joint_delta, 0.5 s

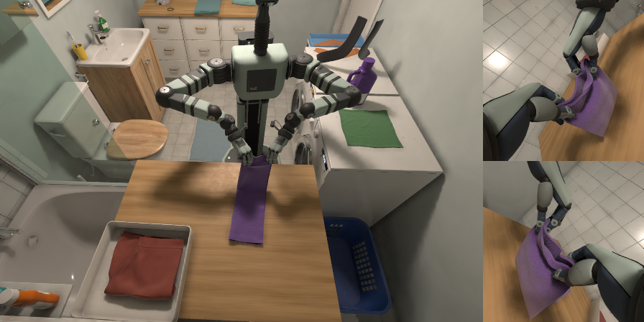R joints 94 57 80 129 32 40 -66, 503 -107 984, 35 17 -92, 82 41 39, 0, tips 15 35 105, 17 49 105, 5 46 106, -10 40 103. L joints 88 38 90 119 35 37 -69, 510 -10 995, 31 -25 -92, -71 58 -40, 0, tips 15 -35 106, 19 -47 107, 3 -43 106, -11 -38 102. Torso joints 741. Base. Camera 1093 -201 1821, -58 6 -81, 10 99 0

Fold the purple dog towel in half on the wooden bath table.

R496497498491496495494499t505543469i499473485m499484491r500500500 L497499499488497490495500t506452467i496531483m502515491r500500500 B532502483
